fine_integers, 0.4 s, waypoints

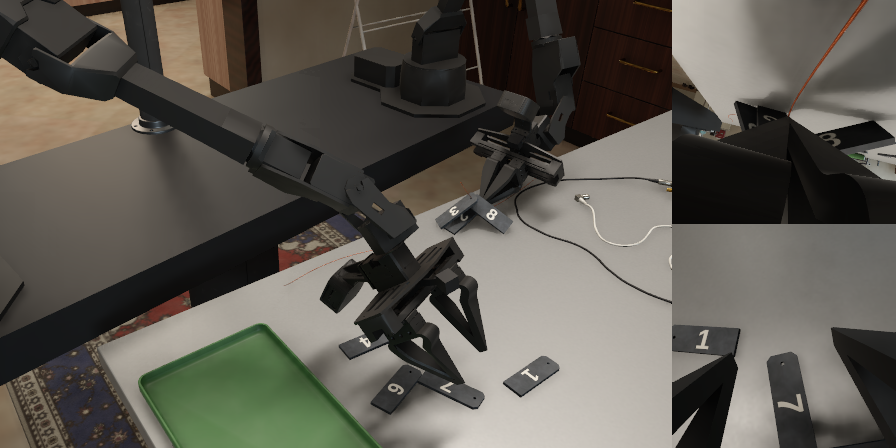R 567 -102 61, 67 14 -73, 20 -98 -1, 53. L 366 221 26, 0 -85 -52, 100 0 -1, 0. Camera 824 -529 535, -61 58 -54, 69 72 0
56676,-10219,6120,-28338,-2876,-11216,5313,36557,22058,2628,15996,16051,-9060,0

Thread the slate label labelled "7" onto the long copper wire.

57125,-10006,4047,-28432,-2792,-11219,4216,36551,22055,2613,15996,16051,-9060,0
